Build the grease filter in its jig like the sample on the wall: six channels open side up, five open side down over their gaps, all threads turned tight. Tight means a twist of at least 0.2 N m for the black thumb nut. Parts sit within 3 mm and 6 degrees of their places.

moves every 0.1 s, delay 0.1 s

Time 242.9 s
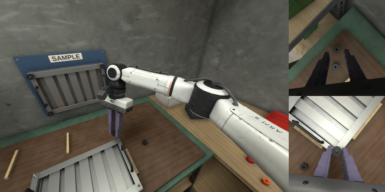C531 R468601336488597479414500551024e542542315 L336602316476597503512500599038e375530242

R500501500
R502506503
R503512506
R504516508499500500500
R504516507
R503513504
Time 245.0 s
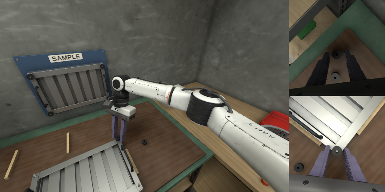C531 R470613339488597478414500551034e542548314 L333621316476597503511500599038e376538245

R505485501501495500500
R510473501502490499504e504481502 L500501500
R521473502505480498500
R532482504507469498500
R538492506509463499500
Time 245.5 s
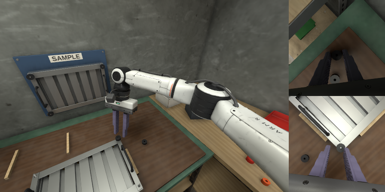C531 R475604340493598481406500535034e545542315 L333622316476597503511500599025e376539246

R539498507509461499500
R538501506509461500500e536496502
R534501506508464502500e538495500
R525501504506473502500
R515500503503483501500
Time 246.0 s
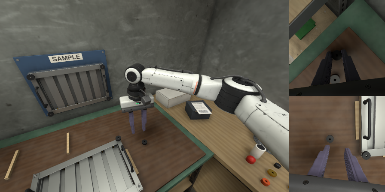C531 R496602343501600498408500461038e566539316 L333622316476597503511500599025e376539246

R506499502501492501500
R502500500500498500500
hold
hold
L500492500
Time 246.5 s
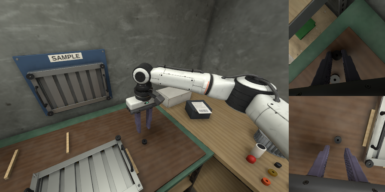C531 R499602344500600500413500451038e569539316 L333622316476597503511500599025e376538246

L501481500
L502465500
L505455498500498500500e498479494
L519460495500495500500e497477490
L534474492499491500500e498479487
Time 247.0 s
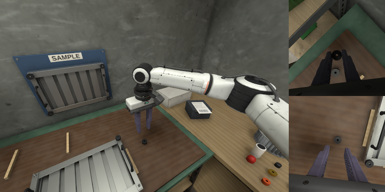C531 R499602344500600500413500451038e569539316 L335606315476597503509499600025e374530241

R500501500 L547488488499487499500
L557496486500484499500
L561500485500483499500
L562500485499483499500
L562501485499483499500e504492505
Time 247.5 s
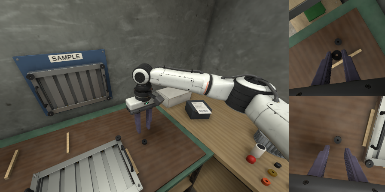C531 R499603344500600500413500451038e569539316 L360601309475597497486499599025e373525236

L562501486499483499500e507489509
L560501486499484499500
L555501487499485499500
L542501490500489499500
L526501494500493499500
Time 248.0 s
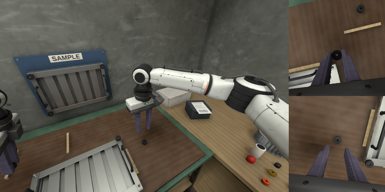C531 R499603344500600500413500451038e568539316 L395601300478597489455500589025e377521242

L513501497
hold
hold
hold
L502504502500499500500
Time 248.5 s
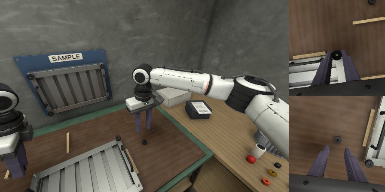C531 R499603344500600500413500451038e569539316 L400601299479597488451500587025e378521243

L505508504
L508512506
L508513507
L505510505
L503508502501500500500
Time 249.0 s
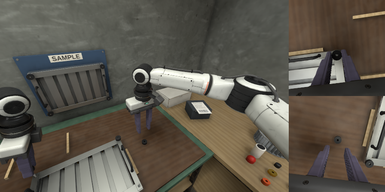C531 R499603344500600500413500451038e569539316 L403606302479597488450500587025e379522247

L501507500
L500508500
L500509500
L500509500
L500506500e502498502
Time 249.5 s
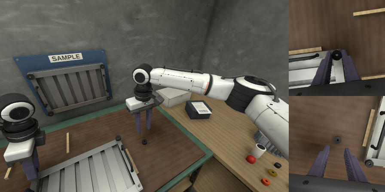C531 R499603344500600500413500451038e569539316 L403610302479597488450500587025e380524248

L500507500e501499501
L499507500
hold
hold
L499501500
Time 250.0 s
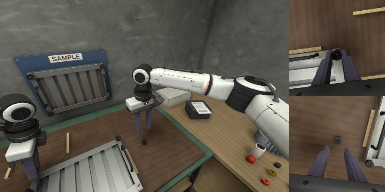C531 R499603344500600500413500451038e568540316 L403611303479597489450499587025e380524249

hold
hold
hold
L500500500
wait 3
R500501500 L500500500500500500510
R501509498 L500500500500500500509
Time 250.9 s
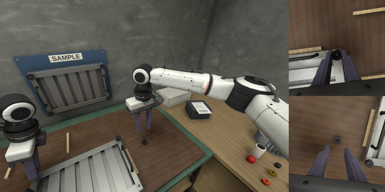C531 R499603344500600500413500451038e569539316 L403611302479597488450500587025e380524249

R501519496
R502531495
R502538495
R502534496
R501523498
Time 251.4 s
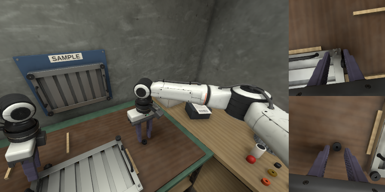C531 R500618341500600500413500451038e570547315 L403611302479597488450500587035e380524249

R501514499
R500508500501500500462 L500499500500500499500
R500504501 L499493499503499495500
R500501500 L497485498507497489500
L497480498508496486500
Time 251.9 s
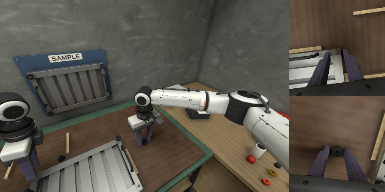C531 R500623341500600500413500451038e570550315 L403608302484598491449499586034e379524246

L498479499508497487503
L500487500505498492500
hold
hold
hold
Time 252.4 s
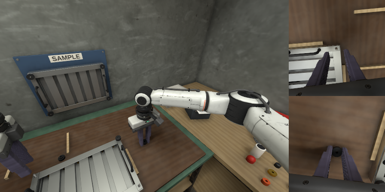C531 R500623341500600501413500451024e570550315 L402602302500600501446500584037e372525233

hold
hold
R500492500
R500482500
R500468499e501482501
R500459496499498500500e502477501
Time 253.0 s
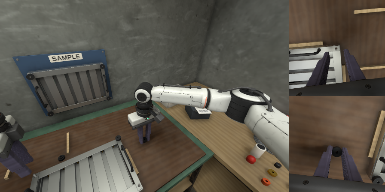C531 R500615341500600501413500451024e571546315 L402602302500600500446500584037e372525234

R499461485499495500500
R499471472500491500500
R499484457500487500500
R499494447499484500500
R498499442499482499500
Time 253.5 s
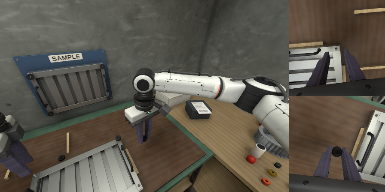C531 R499601323499600501424500435024e574540315 L402602302500600500446500584037e372525234

R498500441499482500500e497497500
R498501443499483500500
R498501448498484500500
R498500462498488500500
R499500477499492500500
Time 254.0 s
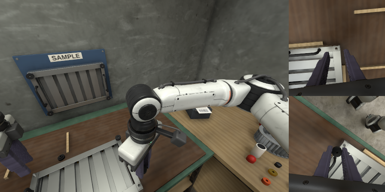C531 R498601295499600500447500415024e571538315 L402601302500600500446500584037e372525234

R499500489 L500500500
hold
R500501500
hold
R500500500
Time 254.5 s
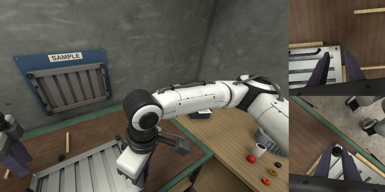C531 R498601292499600500450499414024e570538315 L402601302500600500446500584037e372525233

hold
R498503501
R496509502
R494514502
R493517503501500500500
R494515502
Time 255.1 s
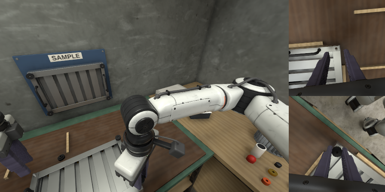C531 R496606293500600500450500414024e568541316 L402601302500600500446500584037e372525233

R497511501
R499509500
R500510500
R500509500
R500506500
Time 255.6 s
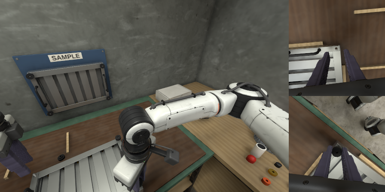C531 R495612294500600501449500414024e567544316 L402601302500600500446500584037e372525233

R500503500
hold
hold
L503502509498501503500
L507503520495502508500e520488538
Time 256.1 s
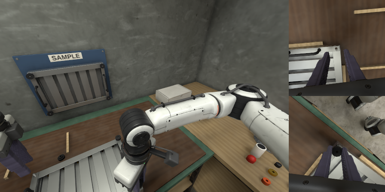C531 R495613294500600500449500414023e567545316 L402601302499600500446500584037e372525234

L513505534491503514500
L517506543489504519500
L516506538490503516500
L511503526494502511500
L504502512498501506500
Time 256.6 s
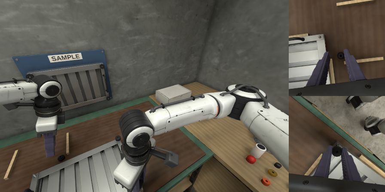C531 R495613293499600500449500414023e567545316 L410604320474595484450501587037e393522263

L501501503500501502500
hold
hold
L500506500
L500514501
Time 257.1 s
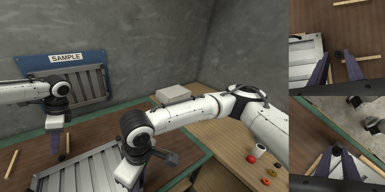C531 R495613294499600500449500414023e567545316 L410605322470594483451500587037e399523268

L499525501
L499532501
L500530500e503512505
L500522500
L501513500
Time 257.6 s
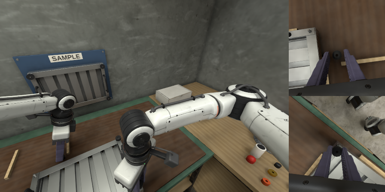C531 R495613294499600500449500414023e567545316 L410620322470594483451500587037e400530270

L501508500
L500503500
hold
L500500500500500500463
hold
L500500500
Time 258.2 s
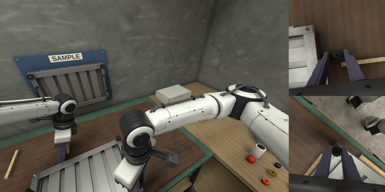C531 R495613294500600500449500414023e567545316 L410622322470594483451500587037e400532270

hold
hold
hold
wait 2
L500491499502499497500
L500485498505497493500
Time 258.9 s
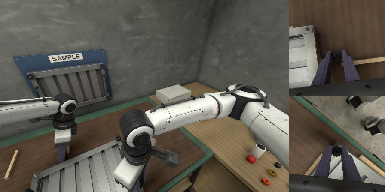C531 R495613293500600500449500414023e567545316 L410622322471594483451500587025e400532270

L500489498509494486500
L500499498512492480500
L499502499515491477500
L499502499517491477500
L499502499518491477500e464514446
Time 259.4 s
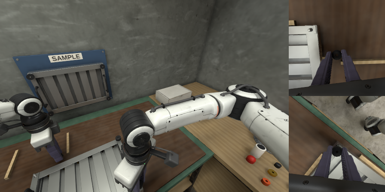C531 R495613294499600500449500414023e567545316 L410618321508599507438499579025e378533249

L499501500519491477500
L498500500520491478500
L497499500521490479500
L496497500521490480500
L496496500522491481500
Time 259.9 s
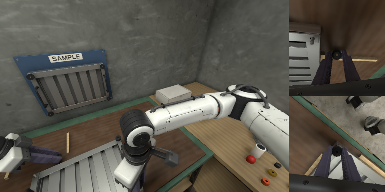C531 R495614294500600500449500414023e567545316 L409618321540579546425500566025e366544220

L496496500520492484500
L495497500518493487500
L496497500516494489500
L496499500511495492500
L497501500507497495500
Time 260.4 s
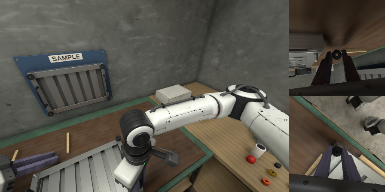C531 R495614294500600500449500414023e567545316 L406617321548550572417500556025e366551205

L499501501505498497500
L499501500505498497500
L501501500505499497500
L501503499505499497500
L500502499506498497500
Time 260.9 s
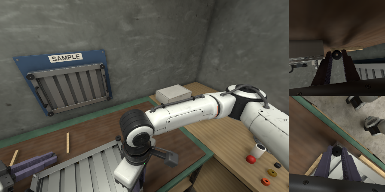C531 R495614293500600500449500414023e567545316 L405617321548540578415500553025e367557201

L499503498505498497500
L499503499503499498500
L500507499
L500510499501500500500e504513497
L500511499e504513497
